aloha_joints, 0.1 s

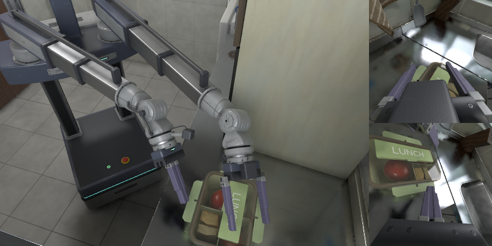R joints -22 141 154 -26 -45 1, 877 87 98, 77 -3 -64, 33 -84 43, 0. L joints 6 193 185 34 -42 -26, 1010 190 118, 78 -28 -56, -19 -96 23, 80. Torso joints 562. Camera 1179 -63 731, -61 31 -72, 46 89 -1
[0.113, 0.193, 0.185, 0.588, -0.731, -0.455, 1.00, -0.388, 0.141, 0.154, -0.460, -0.792, 0.016, 0.00, 0.562]

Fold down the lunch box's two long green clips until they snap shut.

[0.128, 0.204, 0.196, 0.595, -0.840, -0.377, 1.00, -0.397, 0.150, 0.163, -0.446, -0.894, -0.051, 0.00, 0.562]
